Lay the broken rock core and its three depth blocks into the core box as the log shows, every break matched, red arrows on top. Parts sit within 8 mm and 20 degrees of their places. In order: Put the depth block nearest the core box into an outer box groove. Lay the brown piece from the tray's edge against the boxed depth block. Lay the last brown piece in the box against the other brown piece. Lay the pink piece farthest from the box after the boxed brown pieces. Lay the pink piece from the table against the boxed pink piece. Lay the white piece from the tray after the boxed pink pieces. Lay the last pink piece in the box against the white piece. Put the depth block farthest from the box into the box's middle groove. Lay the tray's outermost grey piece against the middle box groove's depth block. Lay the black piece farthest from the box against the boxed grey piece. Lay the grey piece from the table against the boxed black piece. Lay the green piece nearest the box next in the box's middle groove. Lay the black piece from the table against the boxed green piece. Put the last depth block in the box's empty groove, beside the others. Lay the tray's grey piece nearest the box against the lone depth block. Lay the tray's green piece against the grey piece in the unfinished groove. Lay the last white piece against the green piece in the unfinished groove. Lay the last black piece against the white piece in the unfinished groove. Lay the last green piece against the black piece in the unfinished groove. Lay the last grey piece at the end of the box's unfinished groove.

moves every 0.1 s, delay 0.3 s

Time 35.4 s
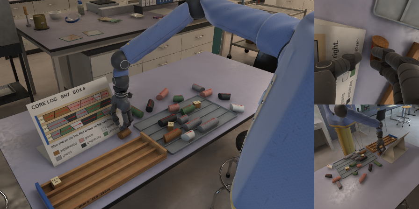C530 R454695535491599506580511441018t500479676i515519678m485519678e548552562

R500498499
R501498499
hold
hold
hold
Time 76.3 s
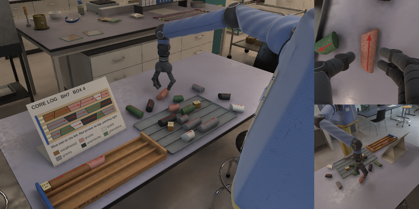C530 R512692637500600499411501546048t500464677i515534678m485534678e597567579

R499521500
R501517499501500501500
R500511498
R501505498
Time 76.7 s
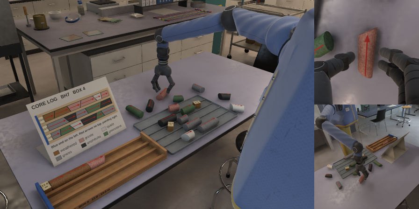C530 R511699638501600499411501545049t500464677i515535678m485535678e593570578

hold
hold
hold
hold
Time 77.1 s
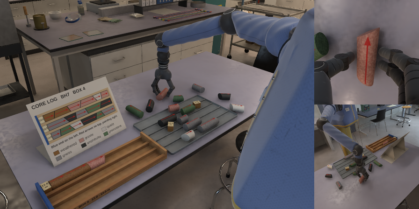C530 R511704638500600500411500545049t500464677i515535678m485535678e593574578

hold
R501497498
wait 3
Rt500505500i500495500m500495500
hold
Rt500505500i500495500m500495500
Rt500505500i500495500m500495500
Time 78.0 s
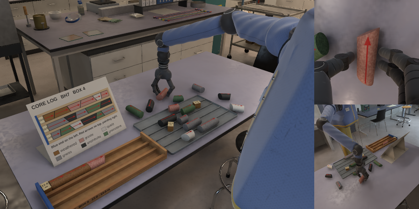C530 R511704638500600500411500545048t500464677i515535678m485535678e593574578

Rt500499500i500495500m500499500
Rt500510497i500492498m500492498
Rt500522492i500484495m500484495
Rt500531487i500478492m500477492
Rt500529488
Rt500529488i500477492m500477492
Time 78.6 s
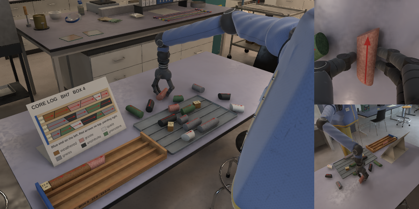C530 R511704638500600500411500545038t500469676i515529678m485529678e593574578

R501492499
R501483499e494493501
R500471498500499500500
R500458496500497500500
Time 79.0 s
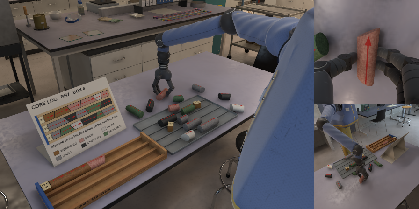C530 R511704638500600500411500545036t500471676i515529678m485529678e593574578

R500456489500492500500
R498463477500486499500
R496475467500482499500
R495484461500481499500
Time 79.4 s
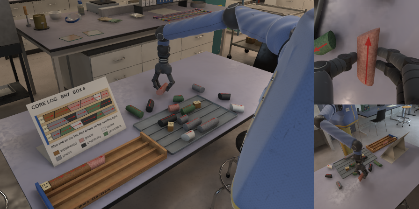C530 R511692637499600500410499543036t500471676i515529678m485529678e596568579

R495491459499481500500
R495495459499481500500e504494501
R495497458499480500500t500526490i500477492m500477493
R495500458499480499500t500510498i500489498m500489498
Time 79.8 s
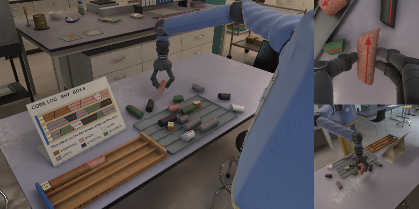C530 R509683624500600501402500518036t500471676i515529678m485529678e603562580

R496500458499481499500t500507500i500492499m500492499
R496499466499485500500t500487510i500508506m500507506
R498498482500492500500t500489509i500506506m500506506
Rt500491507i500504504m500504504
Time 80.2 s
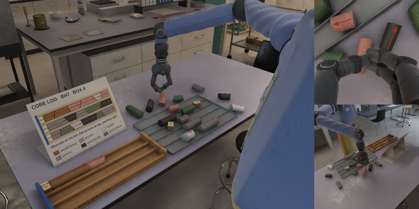C530 R507683607500600501401500489000t500497667i515508672m485508672e606559580

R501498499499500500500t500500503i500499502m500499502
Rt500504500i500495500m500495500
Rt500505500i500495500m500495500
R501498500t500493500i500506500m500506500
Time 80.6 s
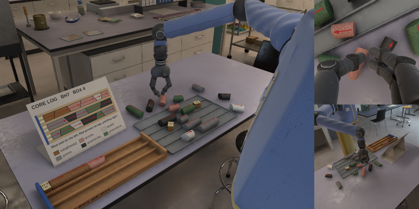C530 R506683600500600501402501479004t500487676i515513678m485513678e606559580

R501500503500502500500t500483500i500516500m500516500
R502502507500503500500t500475500i500524500m500524500
R502504509500504500500t500480500i500520500m500520500
R503504509501505500500
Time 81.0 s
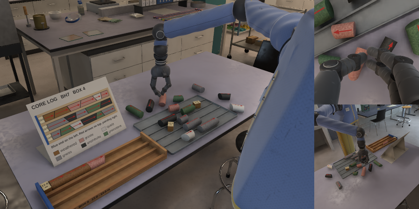C530 R506683601500600500402500479002t500487677i515512678m485512678e607559580

R503503508501506500500
R503503508500506500500
R503503508500506500500
R502503509500506501500
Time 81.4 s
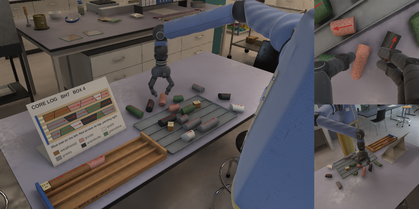C530 R507685605500600500401500486047t500464677i515534678m485534678e606560580

R502502509501506501500
R503503509501506500500
R503503508500506500500
R502503508500506500500
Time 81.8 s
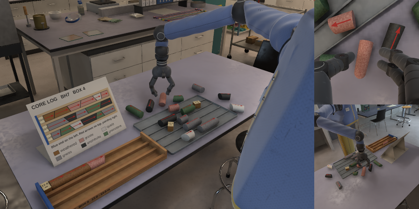C530 R508687609500600500400500495049t500464677i515535678m485535678e606562580

R502503509500505500500
R502503509501505500500
R503503509501505500500
R502502507
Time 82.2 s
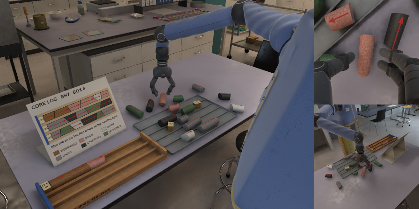C530 R509689613500600500400500503049t500464677i515535678m485535678e606563580

R501500503500501500500
hold
hold
R501498499
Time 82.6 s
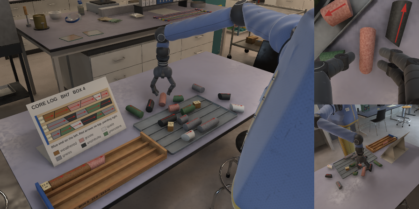C530 R510691617500600500400500509049t500464677i515535678m485535678e605565580

hold
hold
hold
hold
R500505499
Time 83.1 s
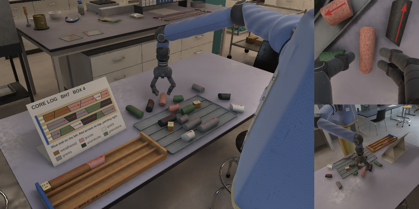C530 R510691617500600500400500509049t500464677i515535678m485535678e605565580

R500512500e491507499
R500517500e491509498
R500517500e492509498
R501516499e494511498
R501515498501500501500e493510500
R501512498
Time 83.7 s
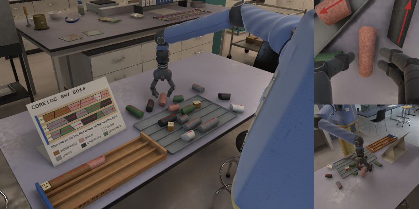C530 R510696617500600500400501509049t500464677i515535678m485535678e603566580

R500509499
R500503499
R500500499
hold
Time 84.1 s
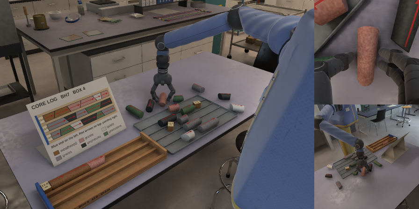C530 R510703617500600500400500509049t500464677i515535678m485535678e602569580

hold
Rt500505500i500496500m500496500
Ri500495500m500495500
Rt500505500i500495500m500495500
Rt500505500i500495500m500495500
Rt500500499i500495500m500495500
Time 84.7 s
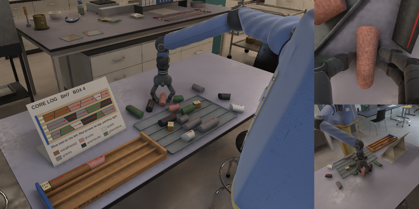C530 R510705618500600500400500509048t500464677i515535678m485534678e601570580

Rt500505498i500496499m500496499
Rt500517494i500488496m500488496
Rt500528490i500481493m500481493
Rt500531488i500478492m500478492
Rm500478492
R500497499
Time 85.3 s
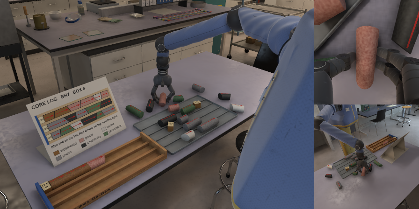C530 R509705618500600500400500509037t500469676i515528678m485529678e601570580

R500495503m500477492
R501494508
R502494514
R502495518
R502496520
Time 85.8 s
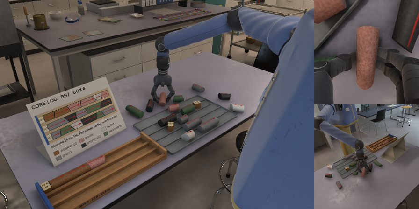C530 R510704619500600500400500509036t500470676i515528678m485528678e601570580

R502496519
R502497514
R502499509
R502499505
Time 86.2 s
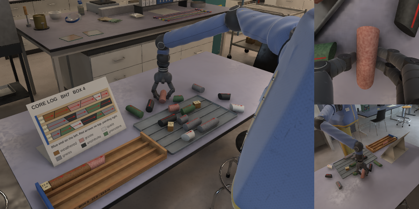C530 R510704627500600500400500509036t500470676i515528678m485528678e599570579

hold
hold
hold
hold
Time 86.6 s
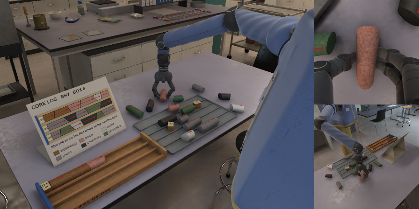C530 R511705631500600500400500509036t500470676i515528678m485528678e597571579

R500498498t500522492i500483495m500483495
Rt500508498i500494499m500494499
Rt500499500i500501500m500501500
Rt500498500i500502500m500502500
Rt500497500i500503500m500503500
Rt500497500i500503500m500503500
